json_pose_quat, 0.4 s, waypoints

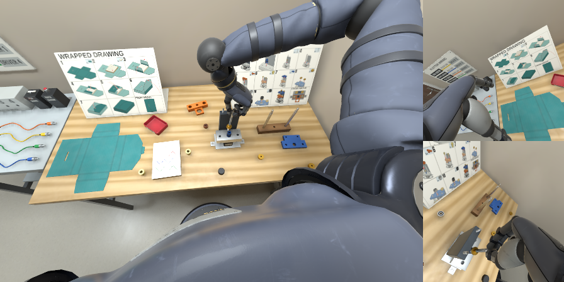R 415 -225 223, -3 16 -99, -28 -95 -14, 0, tips 15 36 124, 20 49 122, 5 51 122, -10 40 66, -21 39 60. L 509 342 458, 0 0 -100, -100 0 0, 96, tips 15 12 123, 23 -106 124, 6 -106 125, -10 -40 66, -21 -39 59. Base. Head -21 61. Camera 112 -24 643, 46 -18 -87, -36 -93 0
{"right": {"position": [0.415, -0.225, 0.223], "rotation": [0.076, -0.987, 0.140, 0.023], "gripper": 0.000, "thumb": [0.015, 0.036, 0.124], "index": [0.020, 0.049, 0.122], "middle": [0.005, 0.051, 0.122], "ring": [-0.010, 0.040, 0.066], "little": [-0.021, 0.039, 0.060]}, "left": {"position": [0.509, 0.342, 0.458], "rotation": [0.000, 0.707, -0.707, 0.000], "gripper": 0.096, "thumb": [0.015, 0.012, 0.123], "index": [0.023, -0.106, 0.124], "middle": [0.006, -0.106, 0.125], "ring": [-0.010, -0.040, 0.066], "little": [-0.021, -0.039, 0.059]}, "base": [0.000, 0.000, 0.000], "head": [-0.372, 1.058]}

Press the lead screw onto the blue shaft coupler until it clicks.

{"right": {"position": [0.414, -0.225, 0.222], "rotation": [0.065, -0.987, 0.141, 0.037], "thumb": [0.015, 0.041, 0.124], "index": [0.020, 0.047, 0.122], "middle": [0.004, 0.049, 0.121]}, "left": {"position": [0.508, 0.342, 0.458], "middle": [0.005, -0.106, 0.125], "ring": [-0.010, -0.040, 0.067], "little": [-0.021, -0.039, 0.060]}, "head": [-0.370, 1.057]}
